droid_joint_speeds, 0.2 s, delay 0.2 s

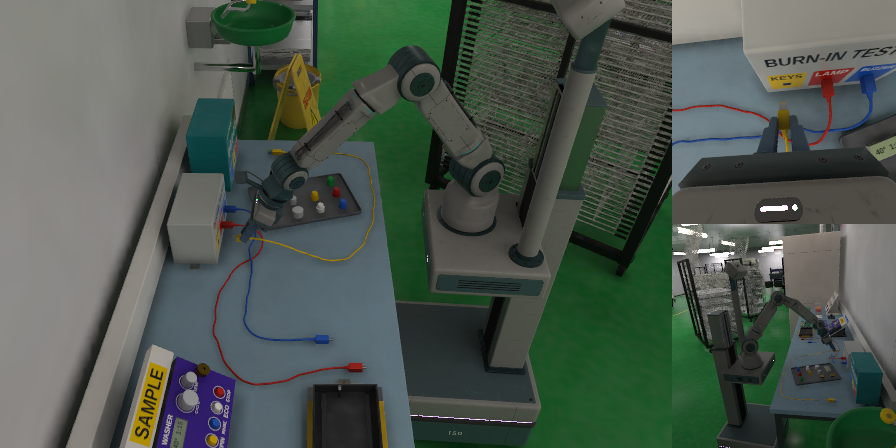R joints -28 31 -8 103 -18 17 34, 643 195 75, 51 3 -86, 7 -100 0, 16. Torso joints 426. Base. Camera 386 1335 1052, 2 -78 -63, -100 -5 3

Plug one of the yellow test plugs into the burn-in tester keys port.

[0.03, 0.08, 0.00, -0.05, 0.00, -0.04, -0.01, 1.00, 0.000, 0.000, 0.000, 0.00]
